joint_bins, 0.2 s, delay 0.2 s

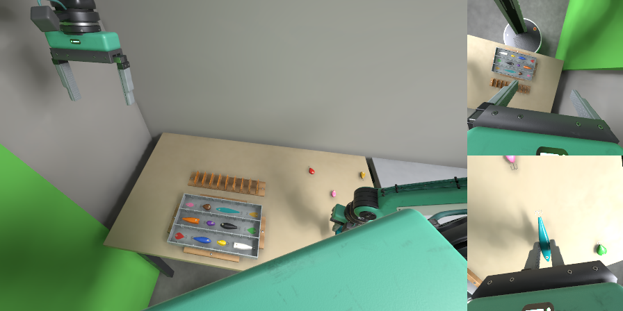R joints 6 86 -64 118 49 -45 -86, 263 -475 895, 0 -1 -100, -71 -70 0, 20. L joints 132 15 -131 83 140 -89 22, 583 115 1380, -24 14 -96, 41 91 3, 110. Torso joints 863. Base. Head -19 50. Camera 127 -28 1648, 60 -21 -77, -32 -95 0

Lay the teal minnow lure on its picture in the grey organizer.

137 102 136 129 124 97 164 43 128 128 128 128 128 128 128 255 128 128 128 128 128 128
